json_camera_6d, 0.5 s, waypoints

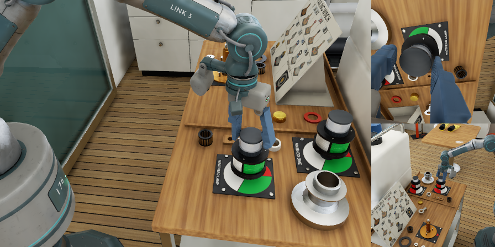R 131 26 726, 7 77 63, -83 -31 47, 68. Camera 634, -7 -76 -64
{"arm": {"position": [0.131, 0.026, 0.726], "rotation": [-0.556, 0.556, -0.618, -0.828, -0.310, 0.467], "gripper": 0.068}}

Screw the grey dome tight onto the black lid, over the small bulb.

{"arm": {"position": [0.132, 0.047, 0.700], "rotation": [0.520, 0.517, -0.680, -0.852, 0.372, -0.369], "gripper": 0.068}}
